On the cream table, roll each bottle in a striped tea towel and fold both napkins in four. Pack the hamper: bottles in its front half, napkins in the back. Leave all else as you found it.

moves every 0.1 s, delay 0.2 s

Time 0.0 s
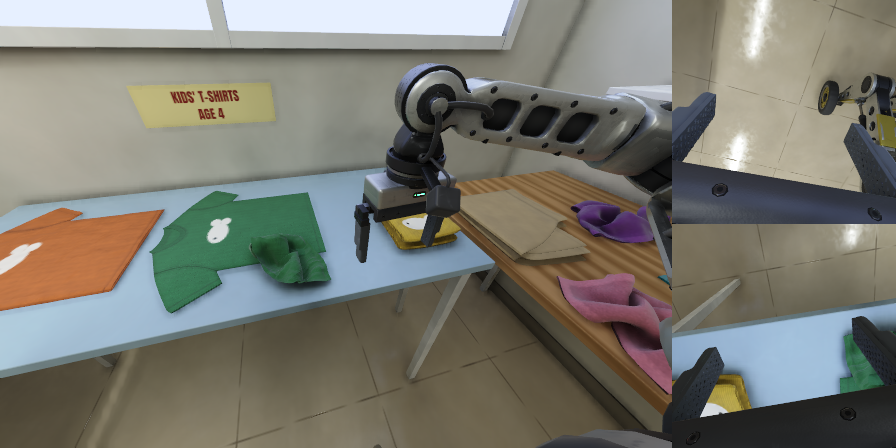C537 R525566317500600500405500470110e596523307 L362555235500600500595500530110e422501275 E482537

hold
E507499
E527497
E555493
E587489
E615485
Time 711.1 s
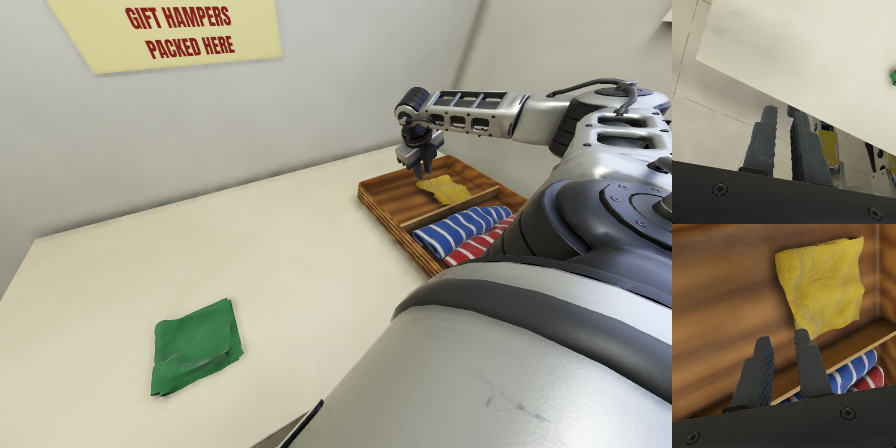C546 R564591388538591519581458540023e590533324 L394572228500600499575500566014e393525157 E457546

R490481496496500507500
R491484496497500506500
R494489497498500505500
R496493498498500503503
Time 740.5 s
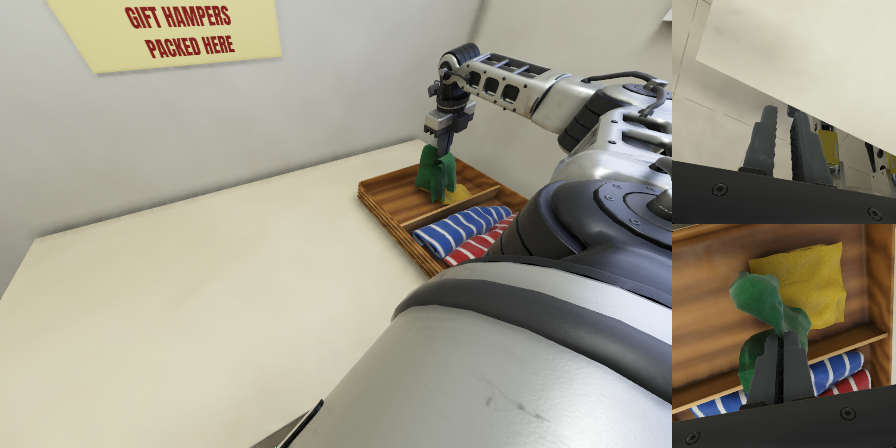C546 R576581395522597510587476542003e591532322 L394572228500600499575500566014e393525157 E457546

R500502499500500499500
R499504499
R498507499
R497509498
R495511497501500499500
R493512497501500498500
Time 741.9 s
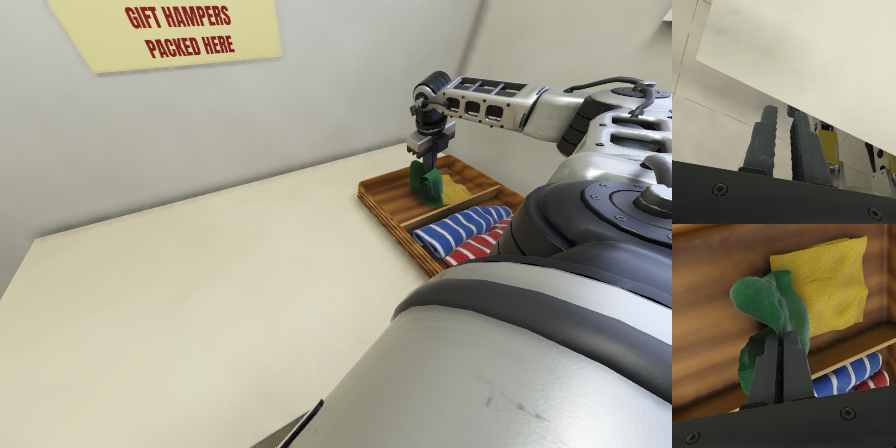C546 R568591390531594515585466541003e591533323 L394572228500600499575500566014e393525157 E457546

R490509495502500497500
R491509495501500497500
R490509495501500497500
R490510495501500498500
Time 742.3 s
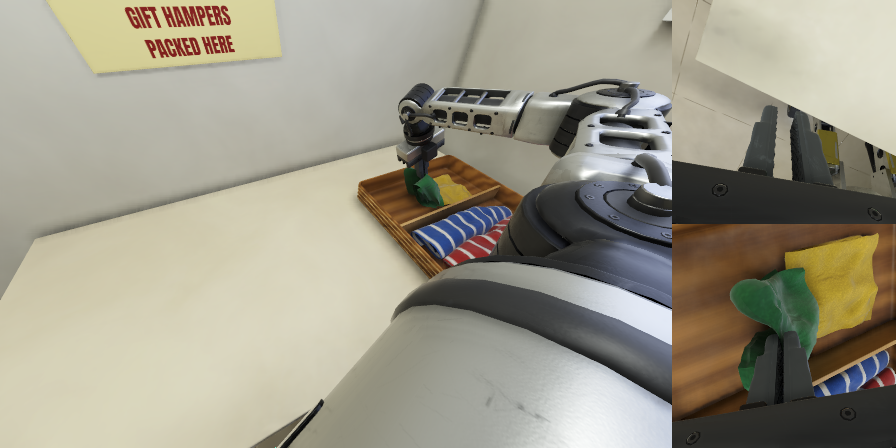C546 R563595388536592517583460540003e589533325 L394572228500600499575500566014e393525157 E457546

R491510495501500498500
R491510496501500497500
R490510496502500497500
R490510495502500497500
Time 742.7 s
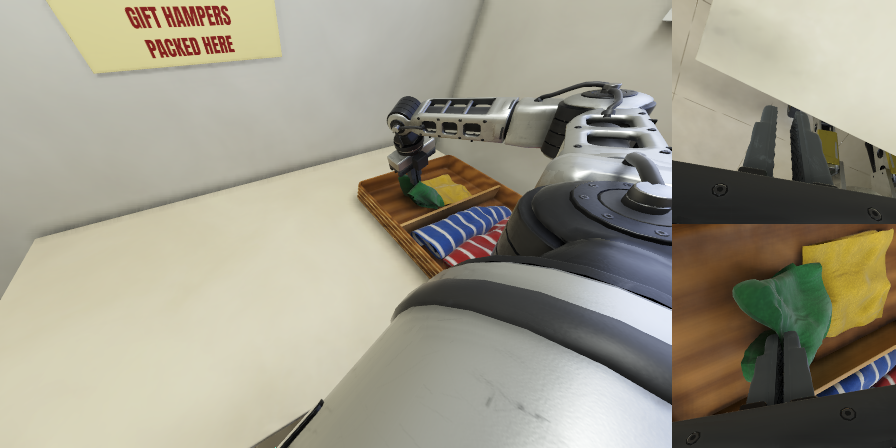C546 R559599386540590518581456539003e586534327 L394572228500600499575500566014e393525157 E457546

R490510495501500498500
R490510495501500498500
R491511495501500498500
R491511496501500498500
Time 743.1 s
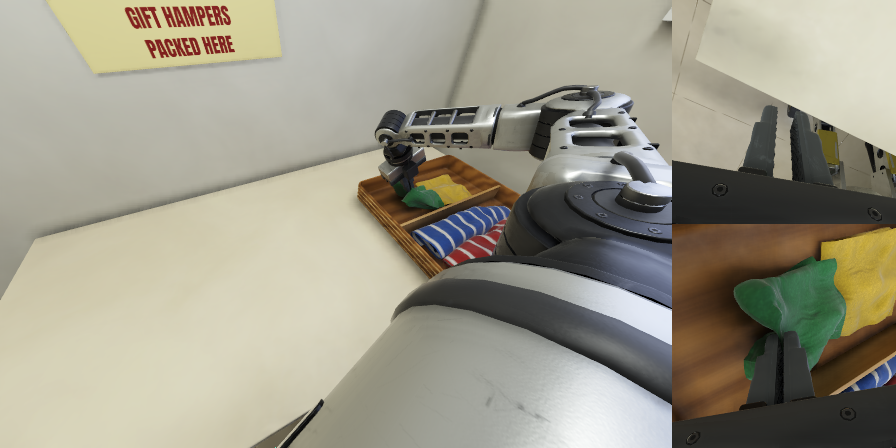C546 R554604384543588520579452538003e584535329 L394572228500600499575500566014e393525157 E457546

R491510496501500498500
R491511496501500498500
R491511495501500498500
R491510496501500498500
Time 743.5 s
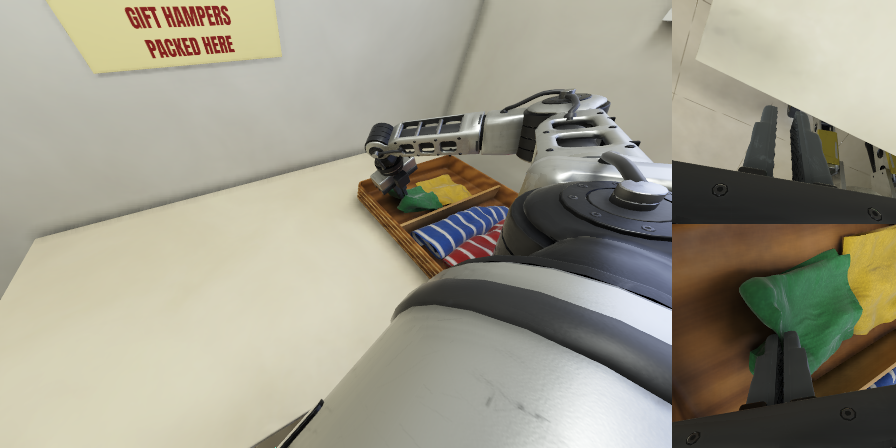C546 R550608382546586522577449537003e580537331 L394572228500600499575500566014e393525157 E457546

R493509496501500498500
R494508497
R495506498500500499500
R497504498
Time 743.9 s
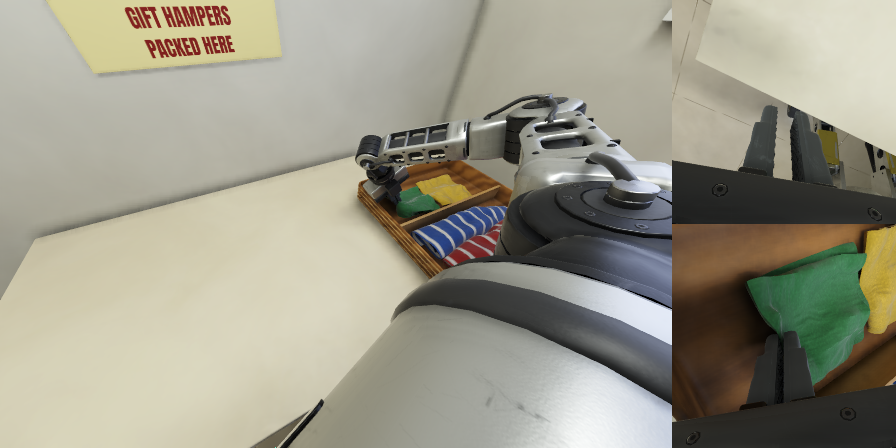C546 R547613380549584523576446537003e577539333 L394572228500600499575500566014e393525157 E457546

hold
hold
hold
R500500500500500500512
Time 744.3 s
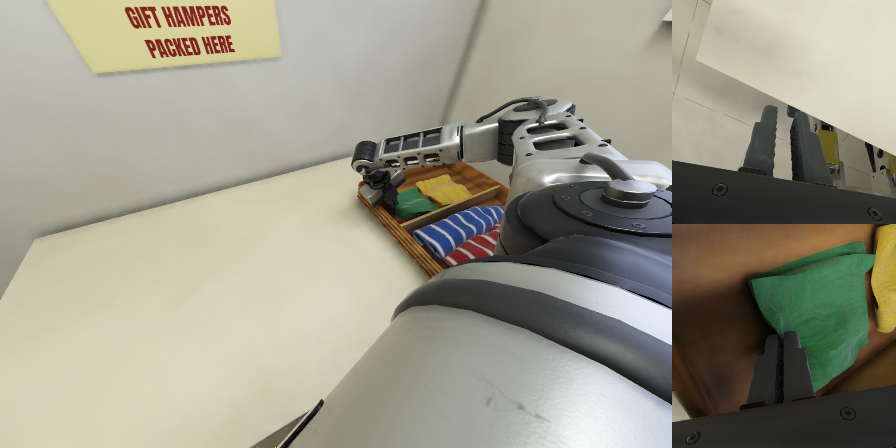C546 R546614379549584523576446537003e576539333 L394572228500600499575500566014e393525157 E457546

hold
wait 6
R499499500
R497497499500500501500
R493494497499500503500
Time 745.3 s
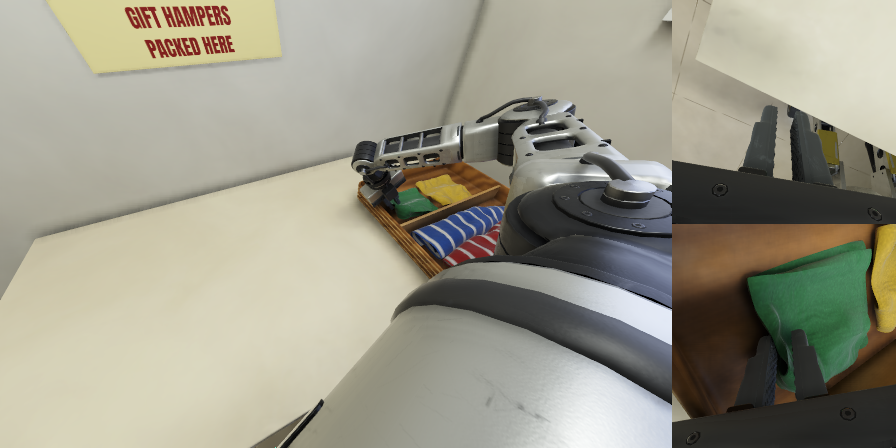C546 R546614379549584523576446537015e576539333 L394572228500600499575500566014e393525157 E457546

R491491496498500504500
R491488496497500505500
R491483497497500506500
R493480497497500507500
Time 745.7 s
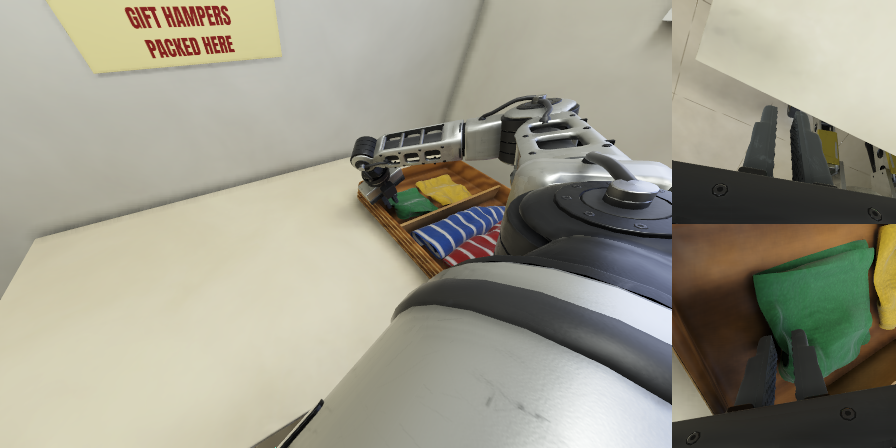C546 R542611378545587521578450538015e577538333 L394572228500600499575500566014e393525157 E457546

R495479498496500507500
R496478499496500506503
R496478501497500506500
R496479502498500504504
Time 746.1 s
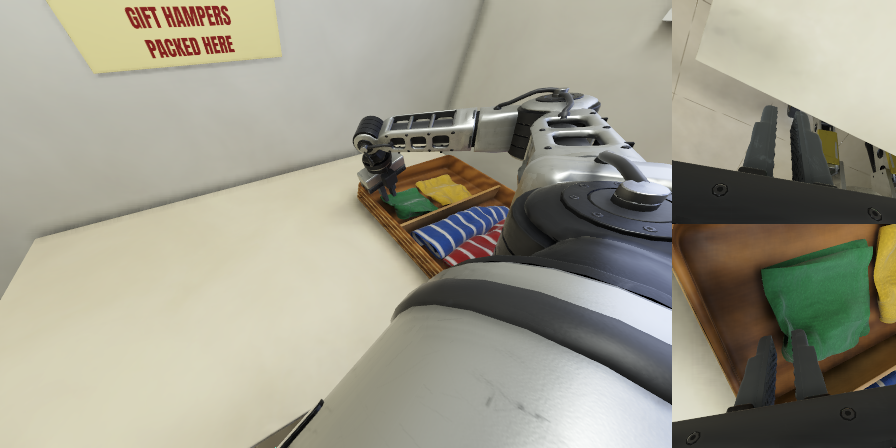C546 R540602377536592516583460540016e580536331 L394572228500600499575500566014e393525157 E457546

R498478504499500502500
R498478506500500502506
R498479506
R497479506499500500505
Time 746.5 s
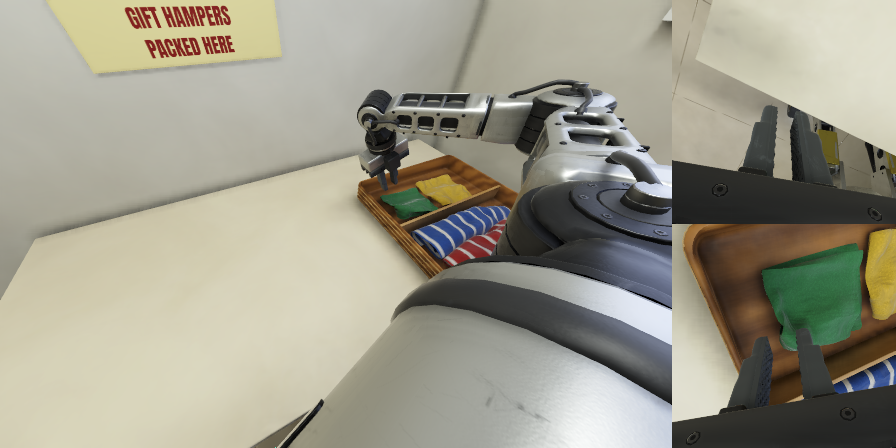C546 R538592378531594514585466541028e581534331 L394572228500600499575500566014e393525157 E457546

R497479506499500500500e495493503 Le500501500
R498478506500500501506
R498478506
R498479506500500500506
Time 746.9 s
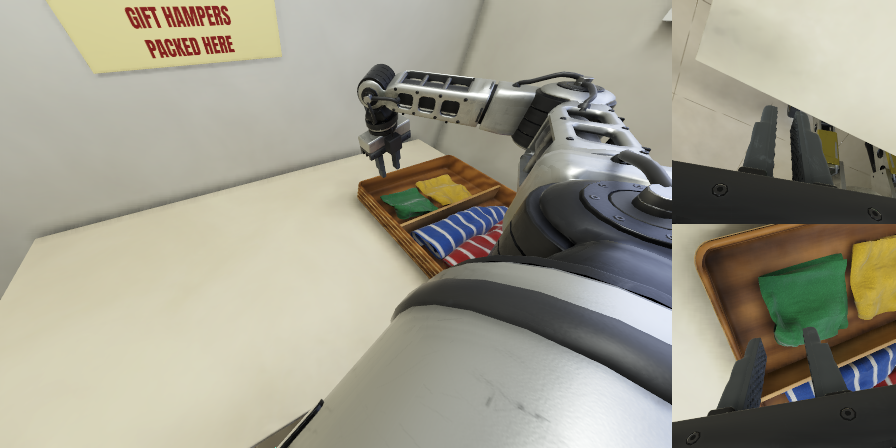C546 R537583381530595514585467541039e580532332 L394572228500600499575500566014e393525157 E457546

R497479507
R498480506499501501503
R498483505
R499487504
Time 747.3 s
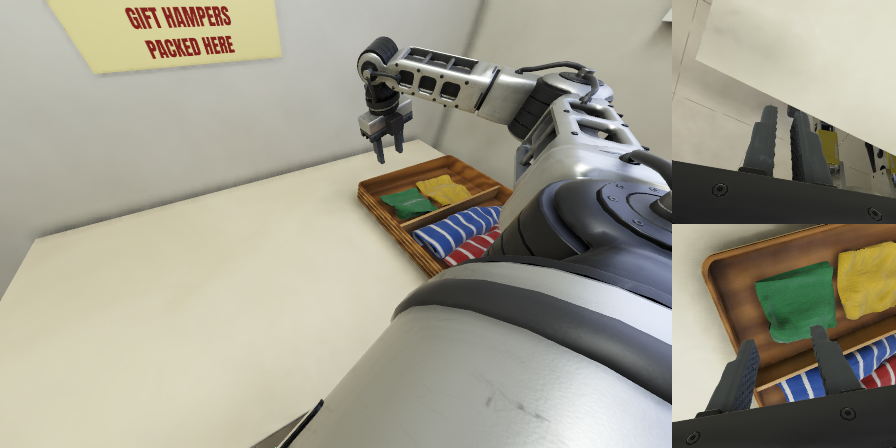C546 R536574384529595514585468541048e577530333 L394572228500600499575500566014e393525157 E457546

R499491503
R499494502
hold
R500500500500500500503
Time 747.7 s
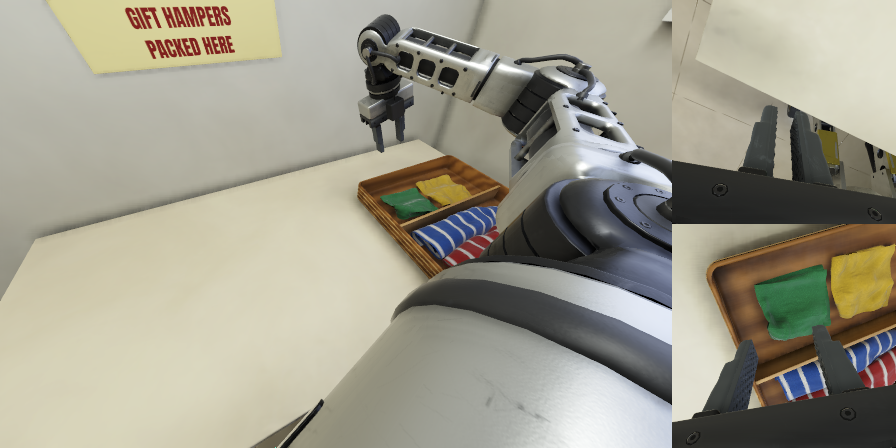C546 R536568385528595513586469541048e575529334 L394572228500600499575500566014e393525157 E457546

hold
hold
hold
hold
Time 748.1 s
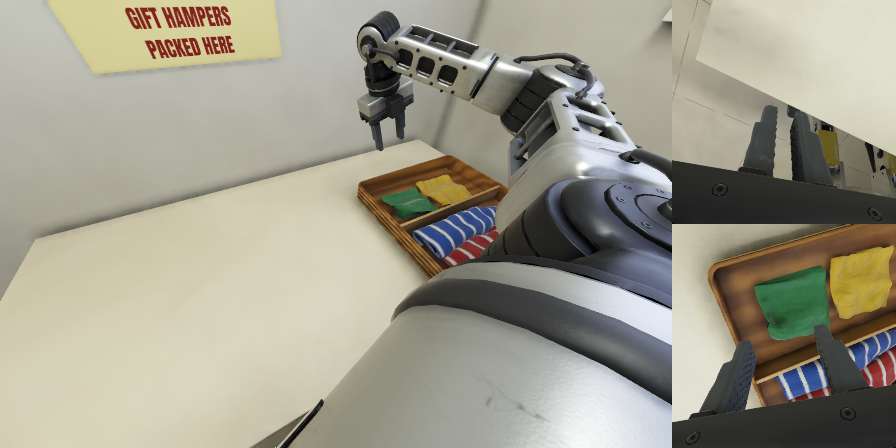C546 R536568385528595513586469541051e575529334 L394572228500600499575500566014e393525157 E457546

R498500496500499500500 L500500500500500500503
R496500492499498501505 L500500500500500500510
R493501486499498502500
R489501481499498503505 L500500500500500500510
R486501476498497503500
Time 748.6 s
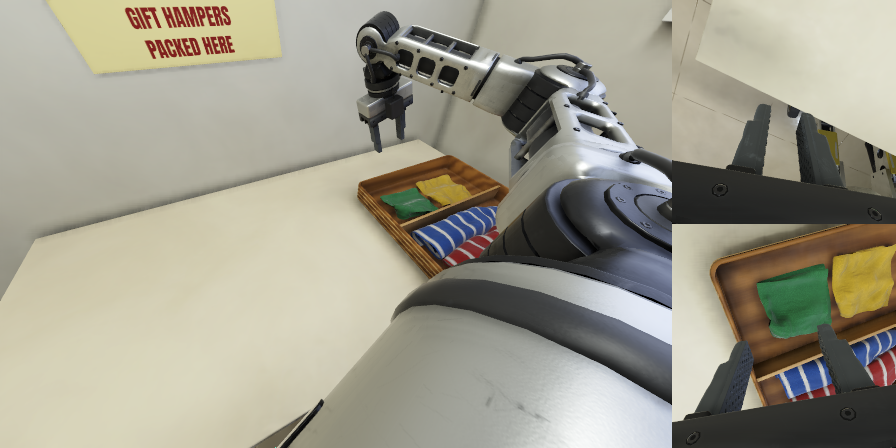C546 R534568383527595513585470543056e576530333 L394572228500600499575500566024e393525157 E457546

R484501473497497504506 L500500500500500500509
R483501472497497504500
R483501471497496504505 L500500500500500500510
R484501471497496504500
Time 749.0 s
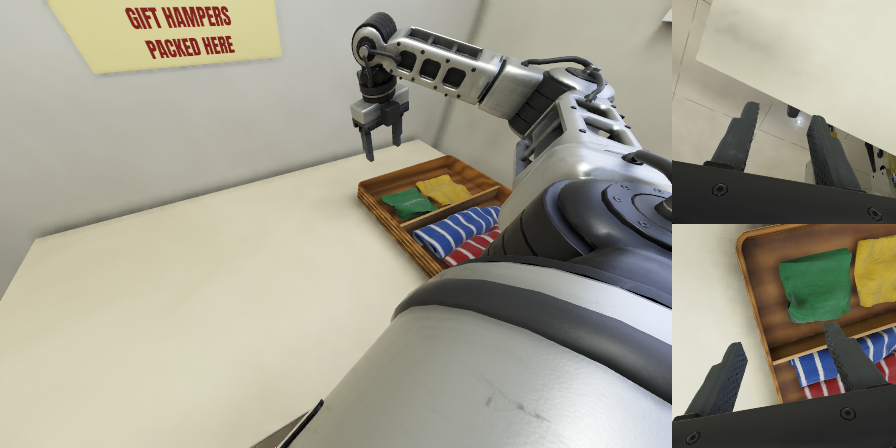C546 R528569372522597511585476547067e578530332 L394572228500600499575500566043e393525157 E457546

R484502471497497504506 L500500500500500500509
R484502471497497504500
R483501471497496504506 L500500500500500500510
R483501471497496504500
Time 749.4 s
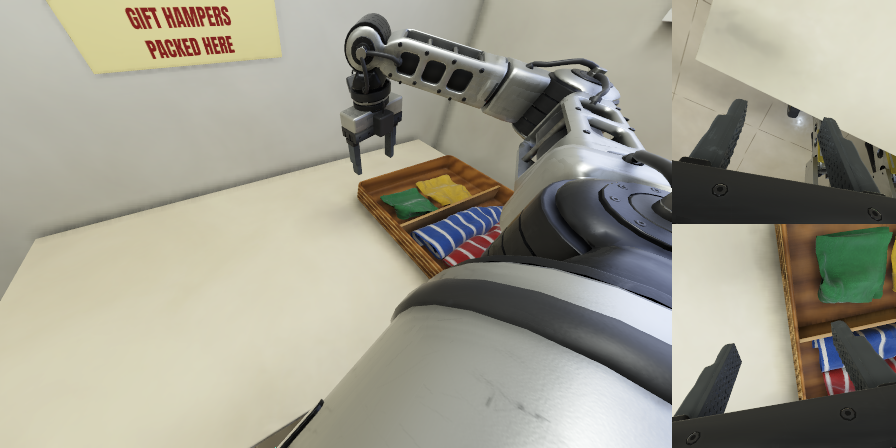C546 R521569359515598508583483553078e579530332 L394572228500600499575500566062e393525157 E457546

R483501471497496504505 L500500500500500500509
R484501472497496504500
R483501472497496504506e494496502 L500500500500500500510
R483501471497496504500
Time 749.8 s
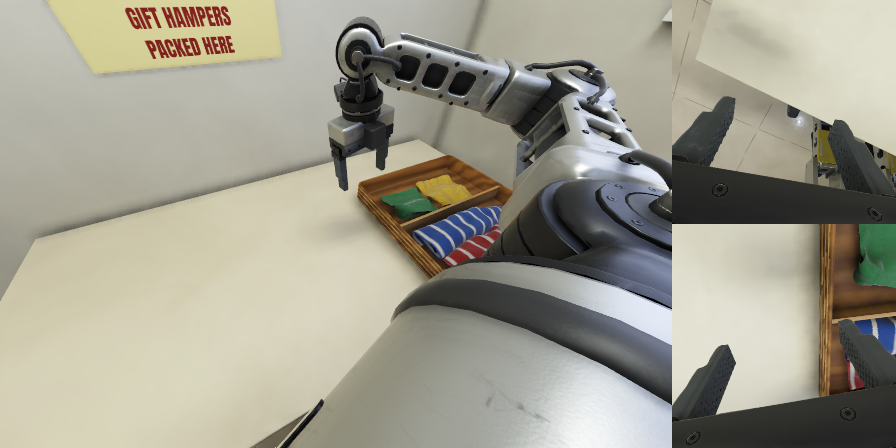C546 R513570346509599505580490559089e578530333 L394572228500600499575500566081e393525157 E457546

R484501471497497504504 L500500500500500500507
R486501474497497503500 L500500500
R488501479498497503500 L500500500500500500503
R491501485499498502500
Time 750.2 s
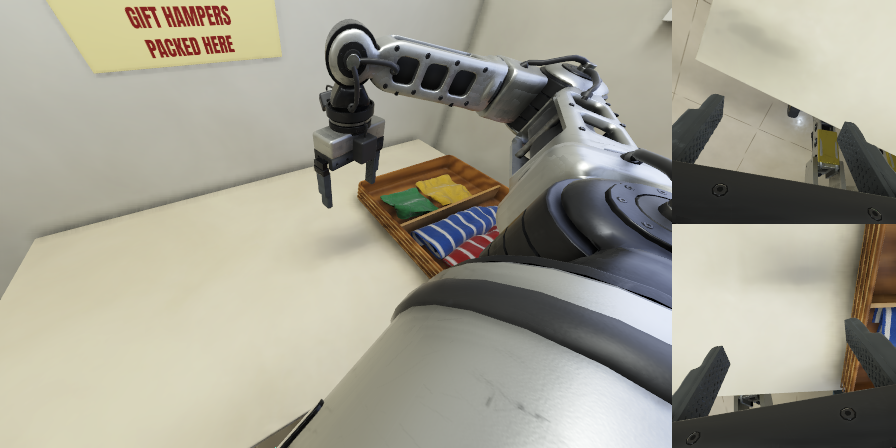C546 R506570334503600501578497563099e575529335 L394572228500600499575500566098e393525157 E457546

R494500490499499501500
R497500495
hold
hold
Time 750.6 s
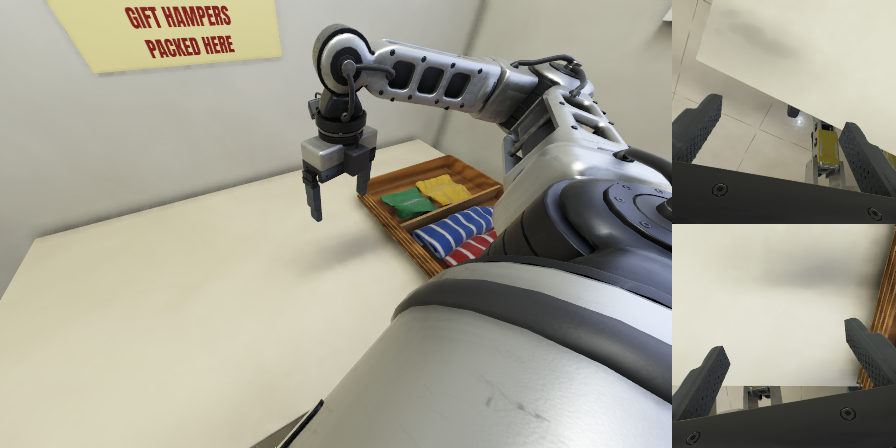C546 R502570328501600500576500565099e572529336 L394572228500600499575500566101e393525157 E457546

hold
hold
hold
hold
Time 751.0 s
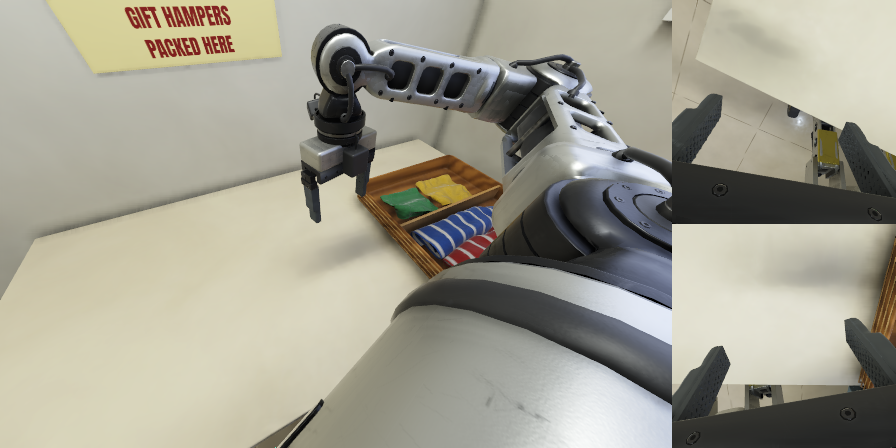C546 R502570328501600500576500565099e572529336 L394572228500600499575500566101e393525157 E457546

hold
hold
hold
hold
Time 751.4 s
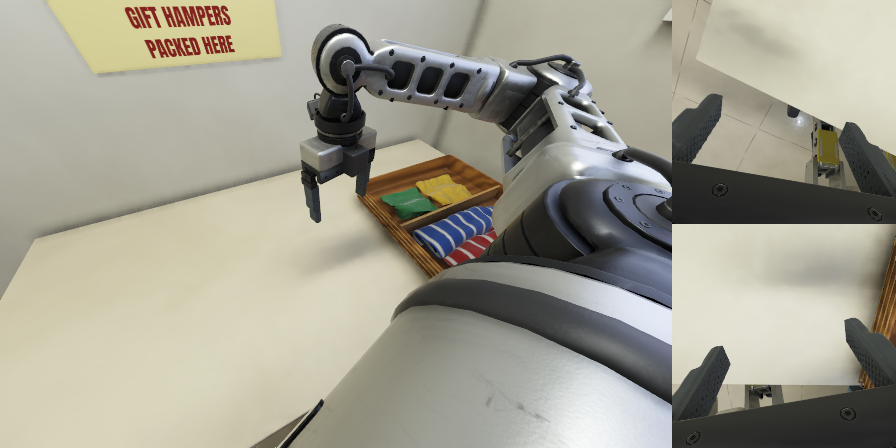C546 R502570328501600500576500565099e572529336 L394572228500600499575500566101e393525157 E457546

done
